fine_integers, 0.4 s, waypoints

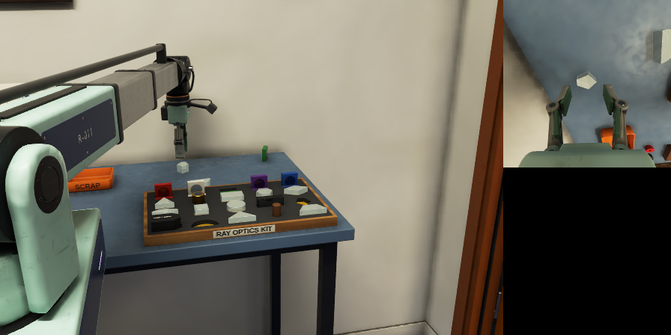R 316 831 63, 0 0 -100, -20 -98 0, 55. Base. Camera 235 -493 462, 20 92 -33, 98 -21 -2
31606,83105,6342,31247,-3126,47,5499,0,0,0

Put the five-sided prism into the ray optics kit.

31687,83211,2639,31247,-3125,46,5497,-15,4,-1
